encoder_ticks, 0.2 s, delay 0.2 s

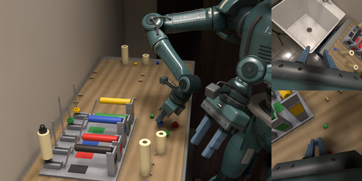R joints 83 30 -118 122 -130 95 151, 374 -182 48, 35 -42 -84, -77 -64 0, 13. L joints 129 69 -121 122 -102 67 55, 479 298 283, 54 0 -84, 0 -100 -1, 44. Torso joints 477. Base. Camera 852 896 807, -29 -83 -48, -94 34 -2
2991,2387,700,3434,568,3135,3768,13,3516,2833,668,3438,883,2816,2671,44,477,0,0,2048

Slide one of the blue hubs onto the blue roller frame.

3070,2431,726,3413,589,3083,3598,0,3516,2833,668,3438,883,2816,2671,44,477,0,0,2048
